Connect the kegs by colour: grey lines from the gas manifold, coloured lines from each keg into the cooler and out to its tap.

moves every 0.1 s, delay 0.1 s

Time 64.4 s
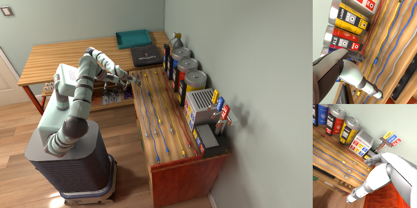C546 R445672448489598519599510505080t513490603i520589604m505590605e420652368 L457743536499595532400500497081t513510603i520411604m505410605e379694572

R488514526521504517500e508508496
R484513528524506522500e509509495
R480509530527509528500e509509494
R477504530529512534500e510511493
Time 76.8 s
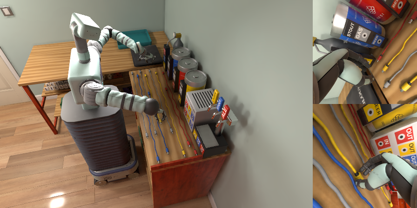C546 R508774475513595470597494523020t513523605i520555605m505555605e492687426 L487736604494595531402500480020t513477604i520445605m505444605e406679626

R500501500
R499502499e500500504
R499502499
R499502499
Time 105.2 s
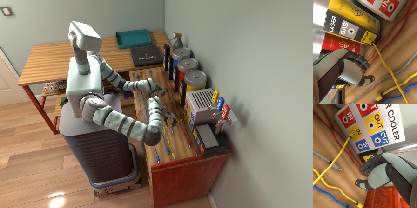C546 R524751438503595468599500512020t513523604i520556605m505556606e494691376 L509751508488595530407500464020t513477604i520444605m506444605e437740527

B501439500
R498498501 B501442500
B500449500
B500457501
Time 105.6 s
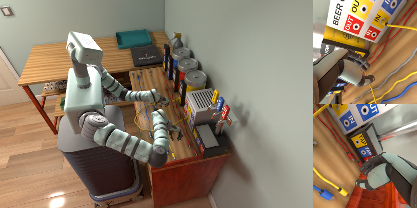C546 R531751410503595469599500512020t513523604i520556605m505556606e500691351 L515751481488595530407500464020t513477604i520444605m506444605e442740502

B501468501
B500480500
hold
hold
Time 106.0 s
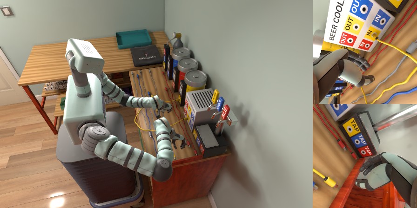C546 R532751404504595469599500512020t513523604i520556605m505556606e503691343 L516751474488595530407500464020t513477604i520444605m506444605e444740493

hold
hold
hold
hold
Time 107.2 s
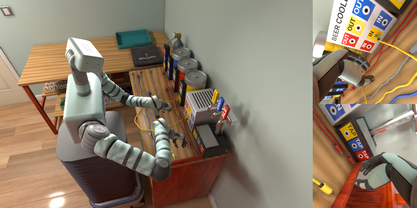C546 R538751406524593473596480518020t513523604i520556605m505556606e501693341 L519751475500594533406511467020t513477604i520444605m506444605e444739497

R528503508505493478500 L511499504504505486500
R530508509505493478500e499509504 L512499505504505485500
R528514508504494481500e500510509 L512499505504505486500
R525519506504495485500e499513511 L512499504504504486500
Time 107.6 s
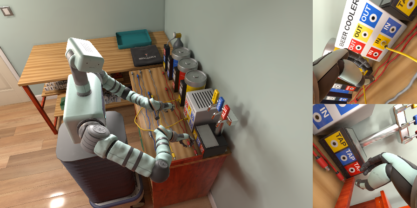C546 R552755409552583482585452524020t513523604i520556605m505556606e501698343 L525751477522590538409533475020t513477604i520444605m506444605e445735509

R520521505503497491500e499512512 L512499504504504485500
R515521504e500510513 L510500503504505486500
R510516502 L506500503503504490500
R506510501 L503499502502502493500
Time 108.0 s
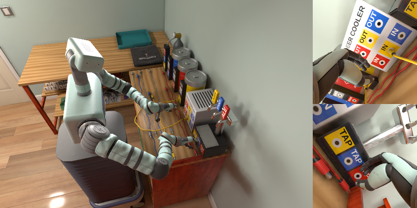C546 R558763411557581484582448525020t513523604i520556605m505556606e501702348 L530751478539582541415549482020t513477604i520444605m506444605e446731515

L500499500501501496500
R500500500
L499498500
hold
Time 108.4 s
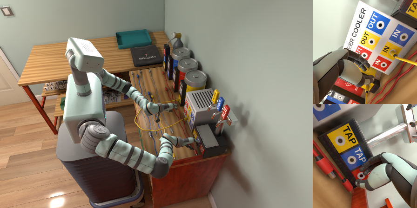C546 R559765411557581484582448525020t513523604i520556605m505556606e501703349 L530751478542581541416552483020t513477604i520444605m506444605e446731516

hold
hold
hold
R499498499
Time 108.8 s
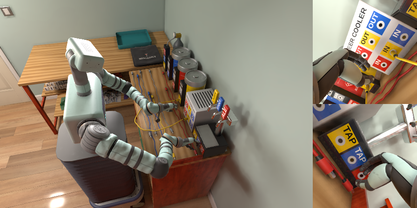C546 R559765411557581484582448525020t513523604i520556605m505556606e501703349 L530751478542581541416552483020t513477604i520444605m506444605e446731516

hold
hold
R499499500
hold
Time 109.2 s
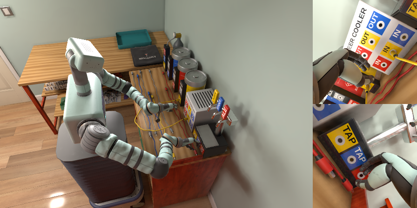C546 R559765411557581484582448525020t513523604i520556605m505556606e501703349 L530751478542581541416552483020t513477604i520444605m506444605e446731516

R500499500500501500500
R502500500499503500500
R503504499499504500500
R503510499500504500500
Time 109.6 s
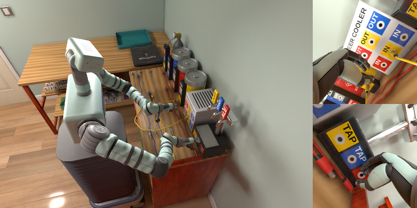C546 R561767410556581481583448521020t513523604i520556605m505556606e500704351 L530751478542581541416552483020t513477604i520444605m506444605e446731516

R502513499500504500500
R501513500
R499512500500501501500e500504508
R497509500499501505500
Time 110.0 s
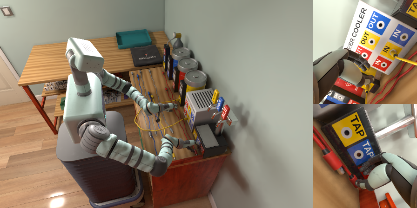C546 R561773410554582479584450519020t513523604i520556605m505556606e500708354 L530751478542581541416552483020t513477604i520444605m506444605e446731516

R497504500498502510500
R496501499497503513500
R495501499497503515500
R494501499497503516500
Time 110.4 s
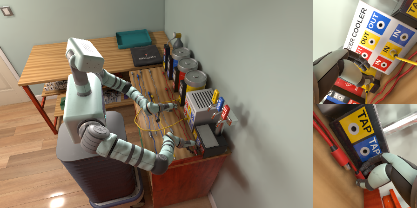C546 R559775410538589474592466517018t512525604i520556605m505556606e501706355 L530751478542581541416552483020t513477604i520444605m506444605e446731516

R494501499497504515500t501497501
R494502499497504515500t501496501e505491507
R495502499498503514500e505491507
R497501499498502511500t502493502
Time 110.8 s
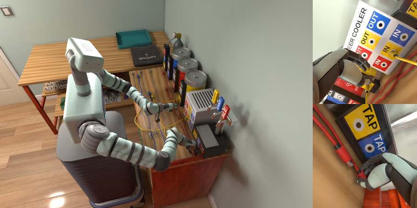C546 R557776409516594470598488513016t512527603i520556605m505556606e503702357 L530751478542581541416552483020t513477604i520444605m506444605e446731516

R498500499499501507500t502492502
hold
Rt501495501i500498500
Ri500497500
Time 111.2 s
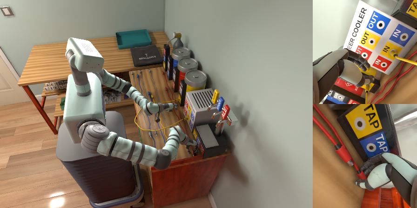C546 R556775409509595469599494512021t512523605i520557605m505556606e504701358 L530751478542581541416552483020t513477604i520444605m506444605e446731516

hold
Ri500497500e501499504
Rt502497500i500497499e503493506
R498502499i500496499e505489508
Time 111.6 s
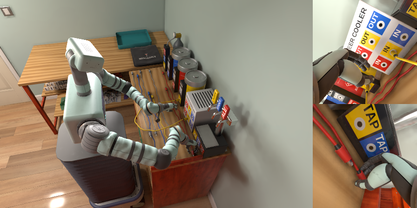C546 R556775409510595469599494512022t512521605i520556606m505556606e504699359 L530751478542581541416552483020t513477604i520444605m506444605e446731516

Rt501506500i500493500m500494500e504492506
Rt500505500i500495500
Rt500506500i500494500m500494500e498505500
Rt500506499i500492499
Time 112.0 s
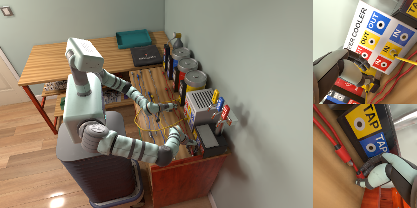C546 R556775409510595469599494512014t513525605i520554606m506551606e505697359 L530751479542581541416552483020t513477604i520444605m506444605e446731516

Rt500501499m500499499
Ri500491499
Rt500507498i499494498m500495498
R498503499t501517495i498491496m499491497
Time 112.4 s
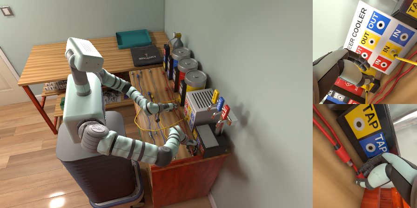C546 R556775409510595469599493512013t513526604i521551607m506550605e505697359 L530751478542581541416552483020t513477604i520444605m506444605e446731516

Rt503525491i497487494m499488495
Rt503525490i498486495
Ri498486495
hold
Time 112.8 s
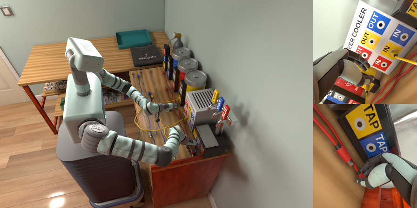C546 R556775409510595469599494512009t512528604i520551606m505549605e505697359 L530751478542581541416552483020t513477604i520444605m506444605e446731516

hold
hold
R499502499
R499501499
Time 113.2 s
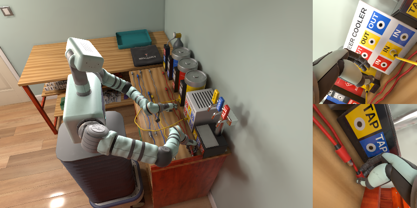C546 R556775409510595469599494512009t512528604i520550606m506549605e505697359 L530751478542581541416552483020t513477604i520444605m506444605e446731516

R499498499
R499492499
R499483499
R498473499t503518493i498490496m499492496
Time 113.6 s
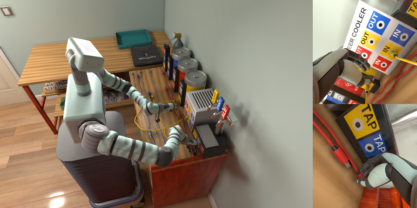C546 R556772409509595469599494512009t512528604i521550606m506549605e505695358 L530751478542581541416552483020t513477604i520444605m506444605e446731516

R498464499t503518494m499492497
R499455498t503519493
R500448494t503522492i497488496m499490496e504468487
R501442487t503524490i497487495m500489495e502462481
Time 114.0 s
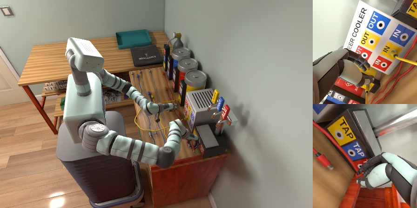C546 R556753408510595469599494512010t512527604i521550606m505549605e507684352 L530751478542581541416552483020t513477604i520444605m506444605e446731516

R501438478499499501500t504525490i497486495m500489495
R502435468499498502500
R504434461 L499498499
R504434458500499501500 L499498498
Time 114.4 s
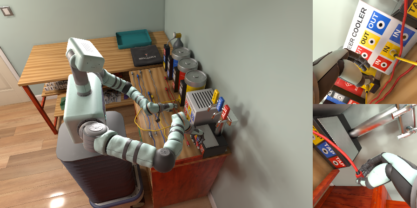C546 R557726395509595469599495514009t513528605i520550606m506549605e503667337 L530751478542581541416552483020t513477604i520444605m506444605e446731516

R504434457500498501500 L501498494
R505434456499498501500 L504499487e509498490
R505434456499499501500 L507499480e513499484
R505434456500499501500 L509498474e514500477
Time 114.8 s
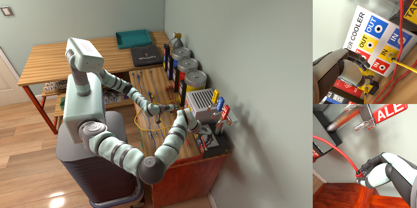C546 R559698376509595469598496517009t513528605i520550606m506549605e491654322 L532751473542581541416552483020t513477604i520444605m506444605e449731511

R505435456500498501500 L510499471e514500474
R504434457499498501500 L510498470e515498472
R504434457499499501500 L510498470e514497472
R504434458499499501500 L510498470e514496472
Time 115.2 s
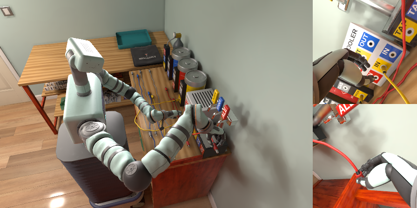C546 R561669356508595469598498520009t513528605i520550606m506549605e482646316 L537751459542581542416552483020t513477604i520444605m506444605e455731499

R503435462499498501500 L510499470e513494471
R502435467 L511500470e513492471
R501435475499499500500 L512503473
R500436485499499500500 L512507477
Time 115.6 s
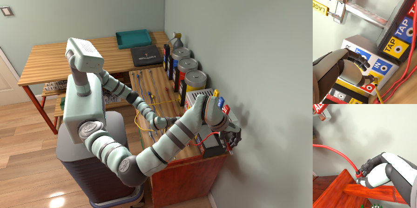C546 R563638339508595470597500523009t513528605i520550606m506549605e482638320 L543752445542581542416552483020t513477604i520444605m506444605e460728485

R500439493 L513510484
R499444499 L512512492e512486488
R498452502 L510513498e513485494
R498461503 L508513502e511486495
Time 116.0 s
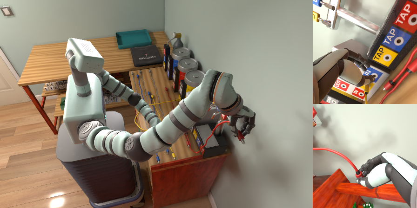C546 R563617338507595470597500524009t513528605i520550606m506549605e486626337 L548758441542580542417552483020t513477604i520444605m506444605e465723479

R498470502 L508513503e509487495
R497479501 L507512503e508488493
R496488501 L506510502e507490493
R497493501 L504505501e505492495
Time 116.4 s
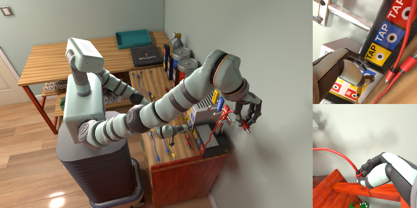C546 R562608338508595470597500523009t513528605i520550606m506549605e486616353 L552764442542580542417553483020t513477604i520444605m506444605e469718476

R497496501 L501502501e503495497
L499499501499500500500
hold
hold
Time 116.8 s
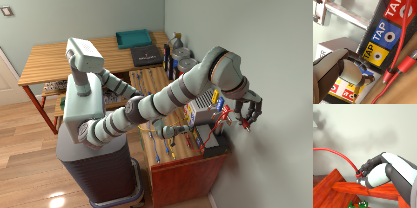C546 R562607338508595469597500523009t513528605i520550606m506549605e485615357 L552765442542581541417552483020t513477604i520444605m506444605e469717475

hold
hold
hold
L498498501
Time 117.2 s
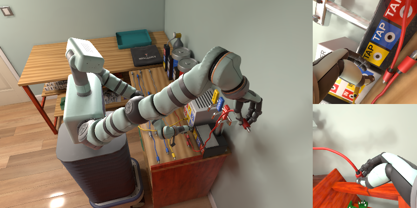C546 R562607338508595469597500523009t513528605i520550606m506549605e485615357 L552765442542581541416552483020t513477604i520444605m506444605e469717476

hold
hold
hold
hold
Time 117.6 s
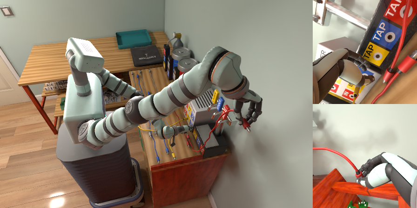C546 R562607338508595469597500523009t513528605i520550606m506549605e485615357 L552765442542581541416552483020t513477604i520444605m506444605e469717476

hold
hold
hold
L499498501499501500500
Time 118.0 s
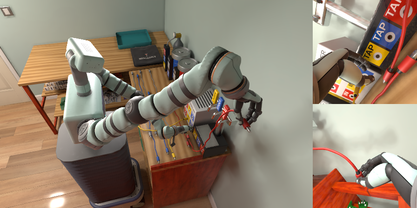C546 R562607338508595469597500523009t513528605i520550606m506549605e485615357 L552765442542581541416552483020t513477604i520444605m506444605e469717476

L499498500497504501500
L499498497494507503500
L500498495491509504500
R497499502 L502499494489511505500
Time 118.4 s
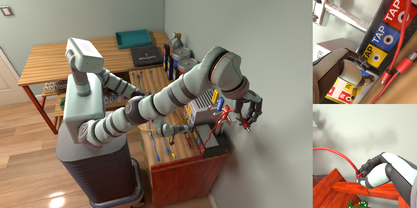C546 R562607338508595469597500523009t513528605i520550606m506549605e485615357 L553765440542586530413548487020t513477604i520444605m506444605e470716482

L502503493489512505500
L501508494489512504500
L500511496493508502500
Rt503525489m498490496 L499512499497503502500
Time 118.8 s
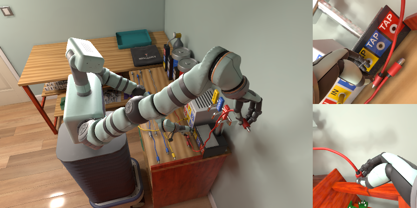C546 R562607338508595469597500523009t513528605i520550606m506549605e485615357 L554770437540591511409540495020t513477604i520444605m506444605e471715487

L498510500498500504500
L498507500499499506500
L497504501499498510500
L496502501498498513500
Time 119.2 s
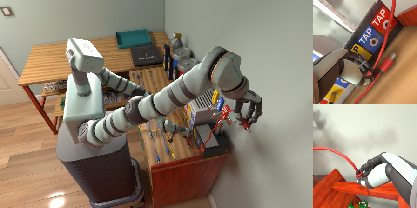C546 R562607338508595469597500523009t513528604i520551606m504549606e485615357 L553773436531595510405531493020t513476604i520444605m506444605e471715485

L496501500498498514500e506490491
Re502502498 L495501499499497514500e506490489
L496500500499498512500t500502501
L497500500499499510500
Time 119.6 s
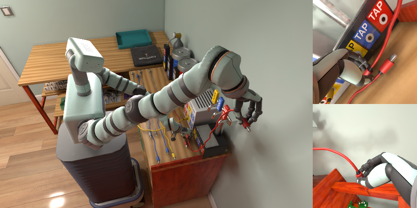C546 R562607338508595469597500523009t513528604i520551606m504549606e485615356 L551774436510599509401511489018t513475604i520444605m506444605e473711482

L497499500499499506500t500503501
Lt501504501
hold
Lt501504501
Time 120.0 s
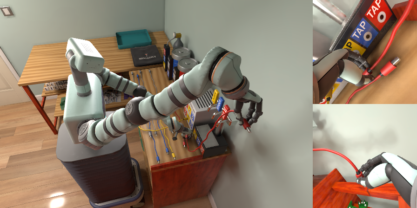C546 R562607338508595469597500523009t513528604i520551606m504549606e485615356 L550774436505600508401506488019t513476605i520444605m506444605e474711481

hold
hold
L499499500
Lt500503500
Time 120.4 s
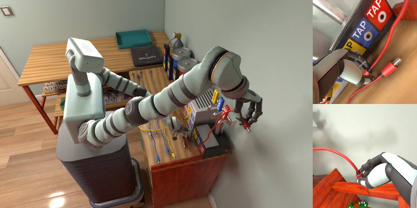C546 R562607338508595469597500523009t513528604i520551606m504549606e485615356 L551774436505600508401506489021t512477605i520444605m506444605e474711480

hold
hold
hold
hold
